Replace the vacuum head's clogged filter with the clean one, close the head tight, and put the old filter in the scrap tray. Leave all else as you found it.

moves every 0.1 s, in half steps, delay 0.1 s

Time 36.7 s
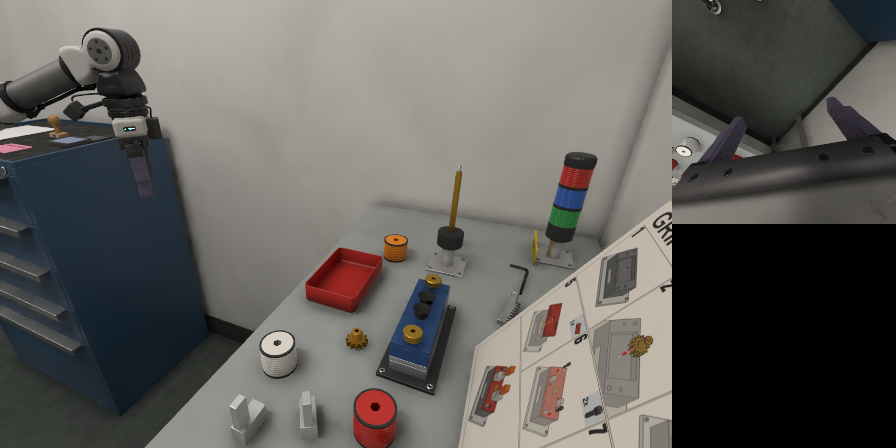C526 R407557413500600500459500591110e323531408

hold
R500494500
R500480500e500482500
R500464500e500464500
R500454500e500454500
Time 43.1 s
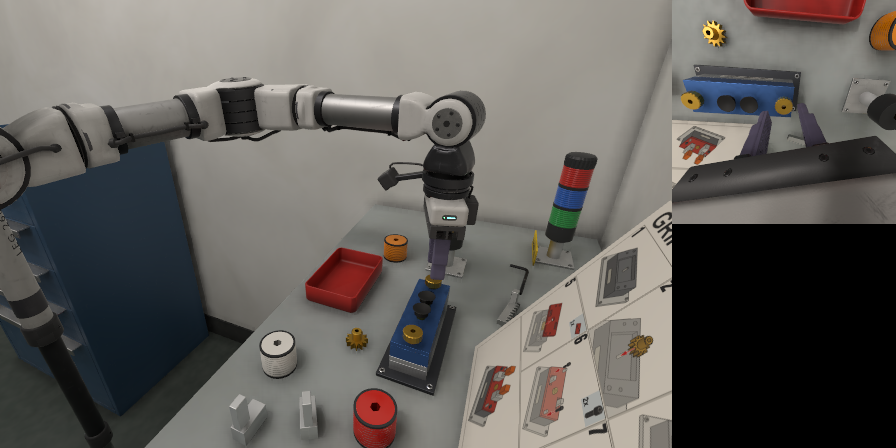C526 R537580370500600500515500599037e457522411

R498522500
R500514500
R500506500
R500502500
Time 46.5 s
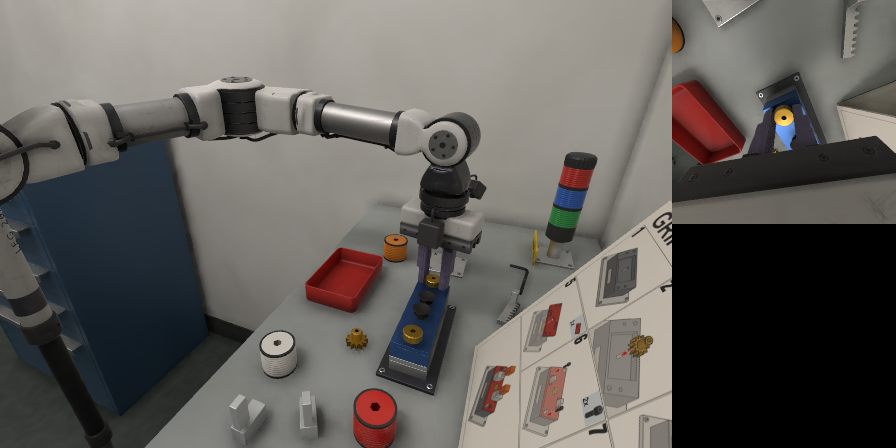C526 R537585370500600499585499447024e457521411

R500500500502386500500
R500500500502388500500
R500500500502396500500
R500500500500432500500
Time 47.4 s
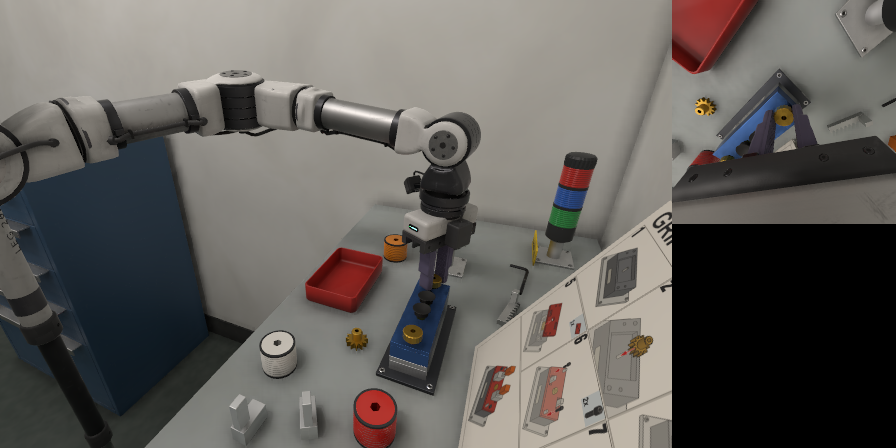C526 R537585370500600500584500555024e457519411

hold
hold
hold
hold
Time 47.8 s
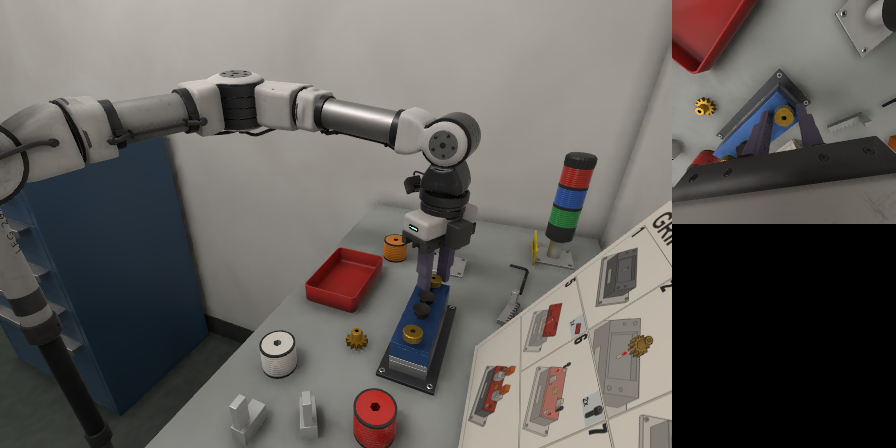C526 R537585370500600500584500555033e457519411

R500500500500508500500
R500500500500546500500
R500500500500588500500
R500500500500610500500
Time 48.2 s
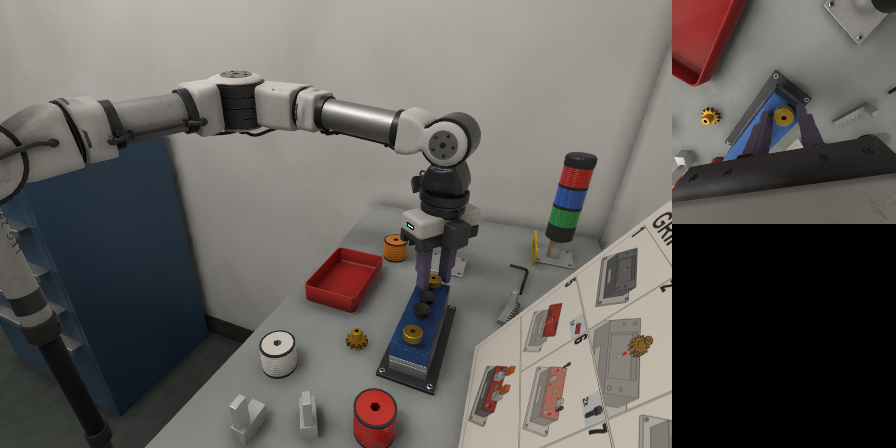C526 R537585370500600500594500534033e457519411

R500500500500612500500
R500500500500612500500
R500500500500614502500
R500500500500614502500
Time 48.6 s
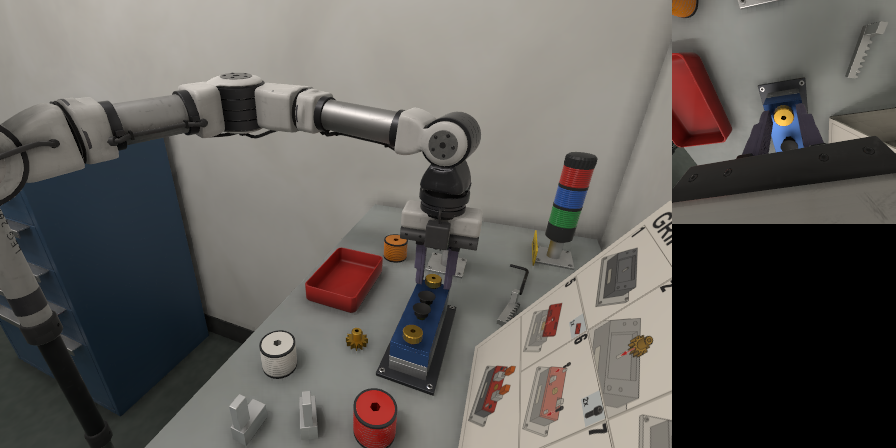C526 R537585370500600500583500444033e457520411

R500500500498612500500
R500500500498612500500
R500500500500614500500e498510502
R500500500500614500500
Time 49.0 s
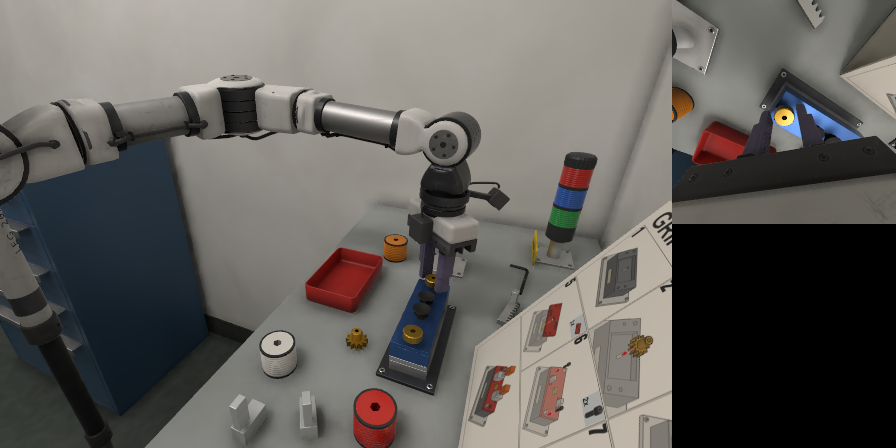C526 R537585370500600500514500401033e457521411

R500500500500612500500
R500498500500612500500
R500502500500612500500
R500502500500614500500
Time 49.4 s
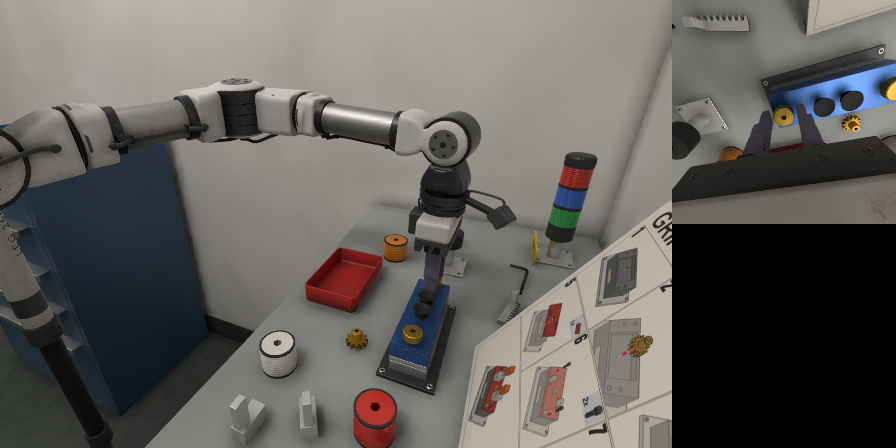C526 R537585370500600500436500423033e457522411

R500500500500614502500
R500500500500612502500
R500500500498612500500
R500500500498612500500
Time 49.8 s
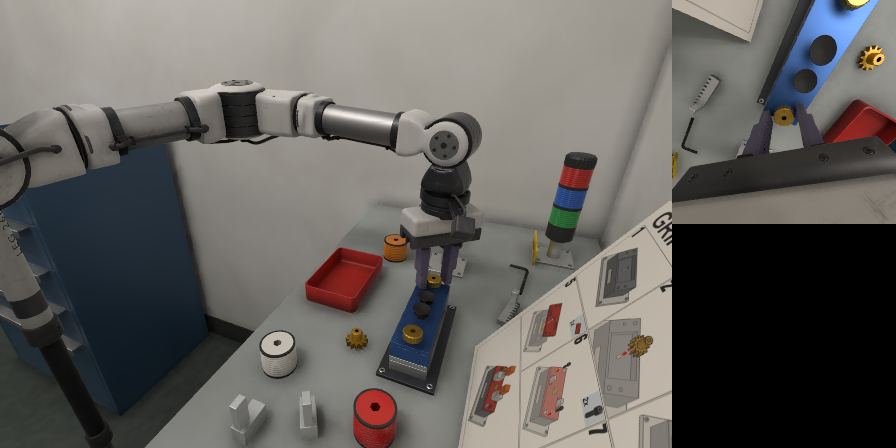C526 R537585370500600500401500486033e457523411

R500500500500614500500
R500500500500614500500
R500500500500612500500
R500500500500612500500
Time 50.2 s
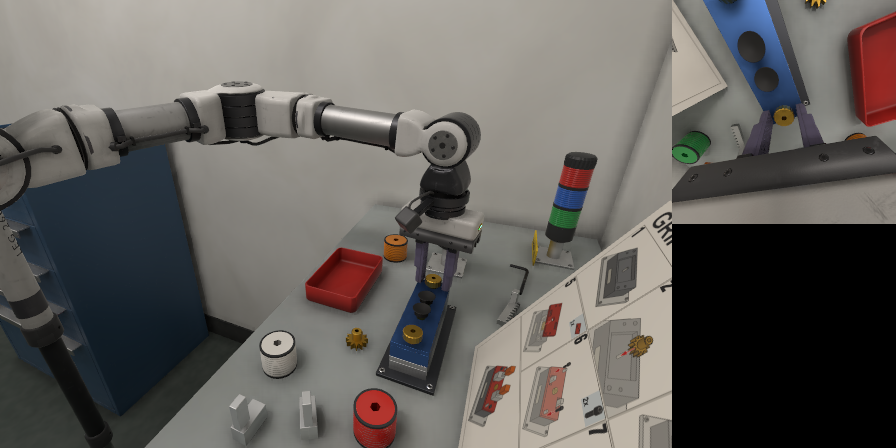C526 R537585370500600500430500572033e457523412

R500500500500614500500
R500500500500614502500
R500500500500604502500
R500500500500566500500
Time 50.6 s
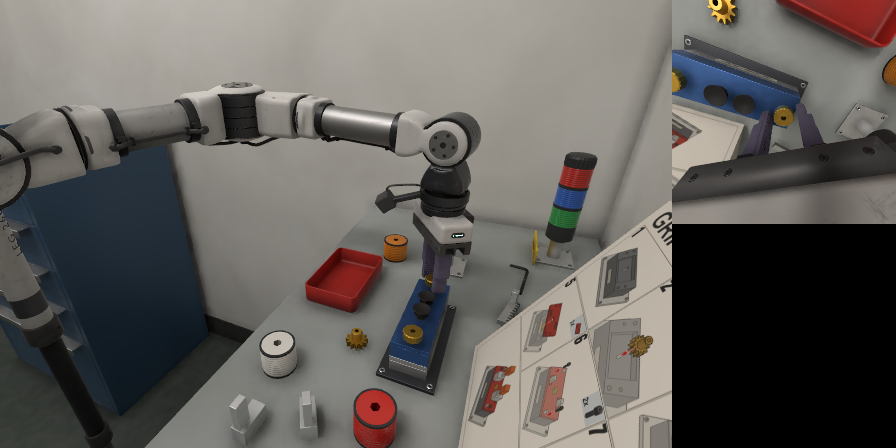C526 R537585370500600500505500600033e457524411

hold
R500500500500504500500
R500500500500500500467
hold
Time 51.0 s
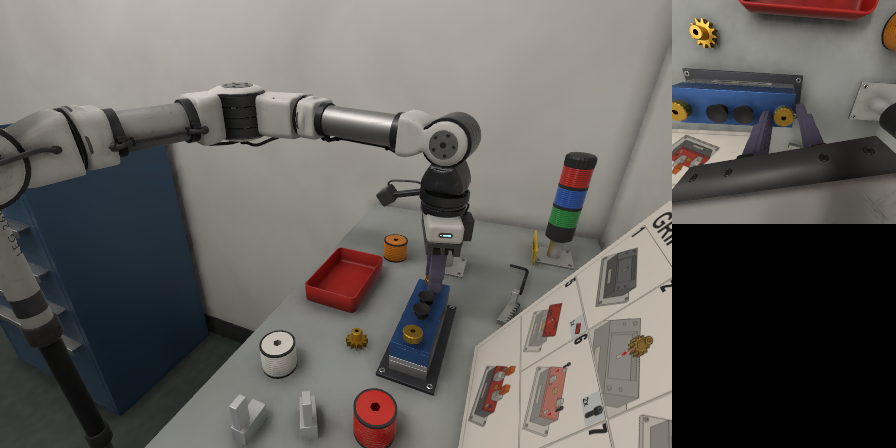C526 R537585370500600500516500599033e457524411

hold
hold
hold
hold
R500500500500492500500
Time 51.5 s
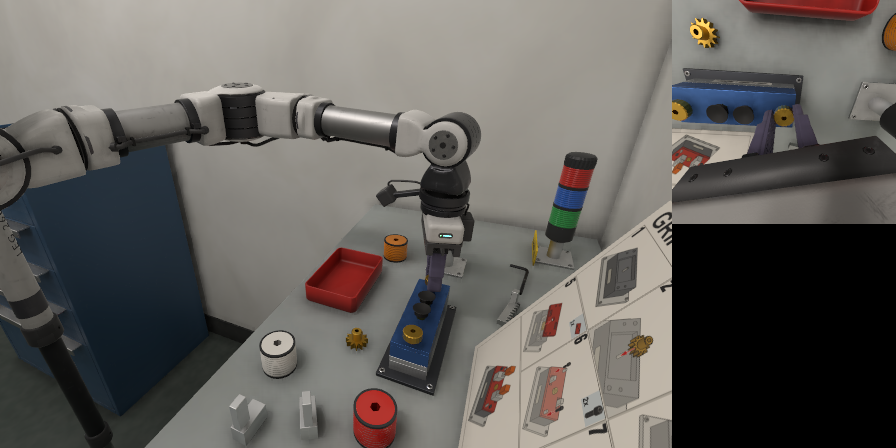C526 R537585370500600500516500599025e457524412

R500500500500454500500
R500500500500412500500e502506500
R500500500500390500500
R500500500502388500500
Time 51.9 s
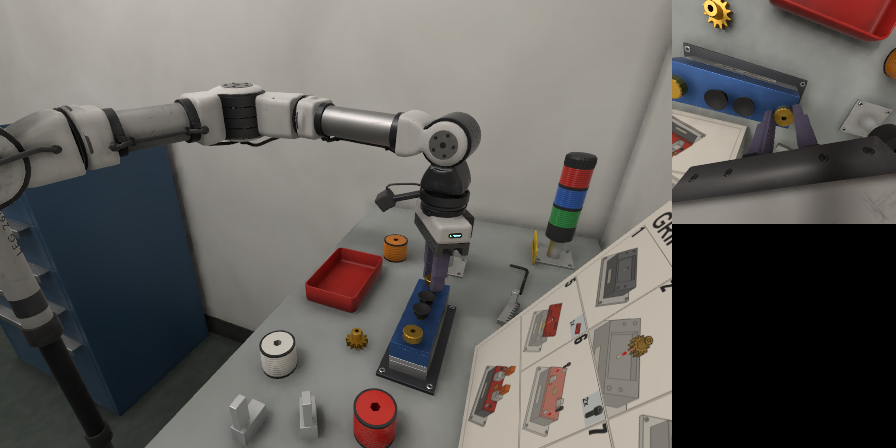C526 R537585370500600500483500598025e457524412

R500500500502388500500
R500500500502386500500
R500500500502386500500
R500500502502388500500
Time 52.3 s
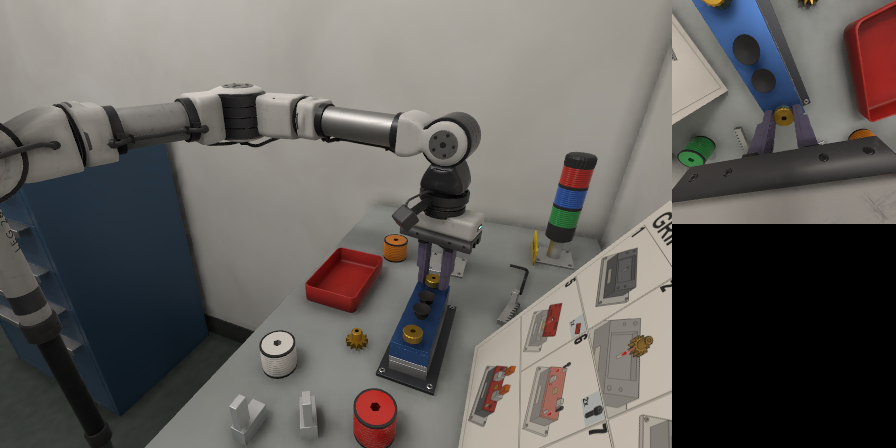C526 R537585370500600499410500544025e457524412

R500500502502388500500
R500500500500386500500
R500500500500386500500
R500500500502388500500
